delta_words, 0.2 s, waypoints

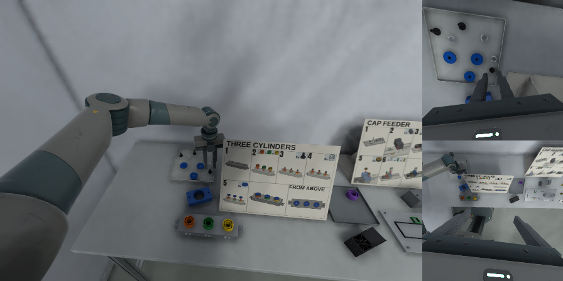R 278 -4 296, 0 100 0, 98 0 -22, 128. L -7 644 548, 2 100 -8, 98 0 17, 28. Base. Camera 700, 0 66 75, 100 0 0

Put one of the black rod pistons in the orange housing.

R left 1 tipaway 0 L left 1 down 18 away 2 tipaway 1 cw 1 B500501500
